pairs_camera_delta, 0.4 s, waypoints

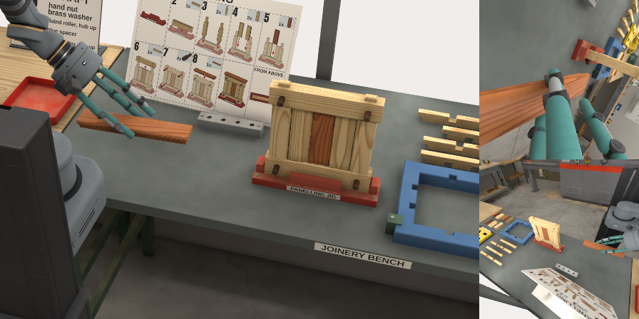R -220 -87 1608, 71 62 32, 51 -78 36, 60. Base. Camera 1914, 3 -77 -64

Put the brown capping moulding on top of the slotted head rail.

position x=+124 y=-21 z=-102 rotation rx=-0.4 ry=+1.1 rz=+0.2 grip=-3 | base forward=+0 left=+0 turn_left=+0.0
